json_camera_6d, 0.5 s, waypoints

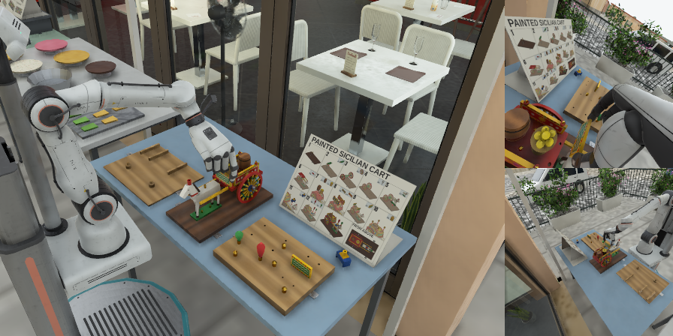R -103 13 1464, 6 77 64, 70 42 -57, 48, tips 21 20 177, 21 113 178, 9 64 89, -14 61 80, -31 59 72. Base. Camera 1048, 3 -81 -59
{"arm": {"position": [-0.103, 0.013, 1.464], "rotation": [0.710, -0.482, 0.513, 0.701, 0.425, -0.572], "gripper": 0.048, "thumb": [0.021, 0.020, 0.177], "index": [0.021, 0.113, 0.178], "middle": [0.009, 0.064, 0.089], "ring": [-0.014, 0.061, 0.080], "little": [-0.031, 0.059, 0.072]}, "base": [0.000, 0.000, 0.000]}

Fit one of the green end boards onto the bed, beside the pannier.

{"arm": {"position": [-0.111, -0.003, 1.509], "rotation": [0.711, -0.487, 0.507, 0.702, 0.437, -0.563], "gripper": 0.033, "thumb": [0.021, 0.033, 0.175], "index": [0.022, 0.100, 0.177], "middle": [0.009, 0.063, 0.089], "ring": [-0.014, 0.061, 0.079], "little": [-0.030, 0.059, 0.073]}, "base": [0.000, 0.000, 0.000]}
